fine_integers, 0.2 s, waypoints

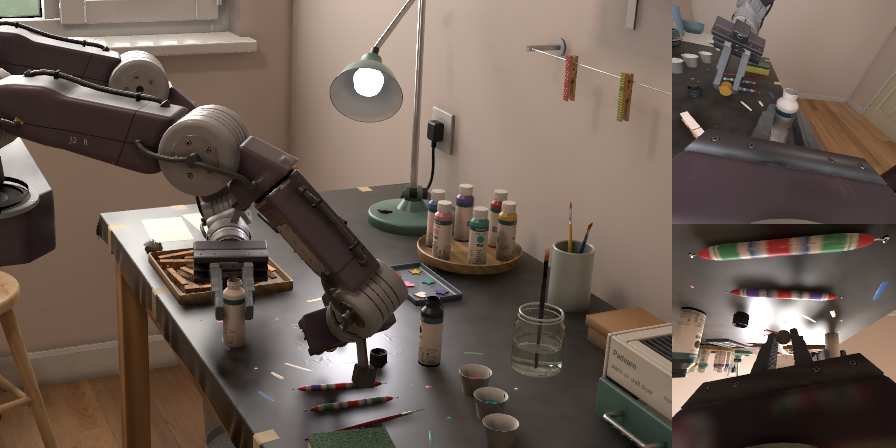R 506 -252 41, 16 79 -59, -98 3 -21, 23. L 407 -135 55, -26 -94 -23, -96 27 0, 30. Camera -61 -1534 699, 38 86 -33, 92 -40 3
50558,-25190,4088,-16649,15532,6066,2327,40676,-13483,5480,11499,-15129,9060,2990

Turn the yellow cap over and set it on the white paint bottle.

49774,-26129,2601,-14058,17360,7275,1834,40674,-13505,5457,11491,-15134,9088,2566
